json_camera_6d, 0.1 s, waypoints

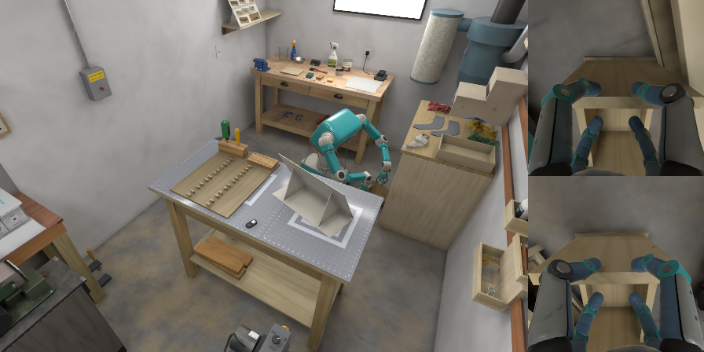R 912 168 2789, 0 77 64, 18 -63 76, 50, tips 0 -32 123, 32 0 123, 0 32 123, -32 0 123. L 1142 63 2918, 0 78 63, 99 10 -12, 51, tips 0 32 123, 32 0 123, 0 -32 123, -32 0 123. Base. Camera 2123, 0 -77 -63
{"right": {"position": [0.912, 0.168, 2.789], "rotation": [-0.984, -0.111, 0.136, 0.175, -0.627, 0.759], "gripper": 0.050, "thumb": [0.000, -0.032, 0.123], "index": [0.032, 0.000, 0.123], "middle": [0.000, 0.032, 0.123], "ring": [-0.032, 0.000, 0.123]}, "left": {"position": [1.142, 0.063, 2.918], "rotation": [0.156, -0.623, 0.766, 0.988, 0.101, -0.119], "gripper": 0.051, "thumb": [0.000, 0.032, 0.123], "index": [0.032, 0.000, 0.123], "middle": [0.000, -0.032, 0.123], "ring": [-0.032, 0.000, 0.123]}, "base": [0.000, 0.000, 0.000]}

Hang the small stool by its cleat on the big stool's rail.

{"right": {"position": [0.913, 0.176, 2.796], "rotation": [-0.987, -0.107, 0.116, 0.158, -0.630, 0.761], "gripper": 0.046, "thumb": [0.000, -0.030, 0.124], "index": [0.031, 0.000, 0.123], "middle": [0.000, 0.031, 0.123], "ring": [-0.031, 0.000, 0.123]}, "left": {"position": [1.143, 0.071, 2.926], "rotation": [0.156, -0.623, 0.767, 0.988, 0.100, -0.120], "gripper": 0.045, "thumb": [0.000, 0.031, 0.123], "index": [0.031, 0.000, 0.123], "middle": [0.000, -0.031, 0.123], "ring": [-0.031, 0.000, 0.123]}, "base": [0.000, 0.000, 0.001]}
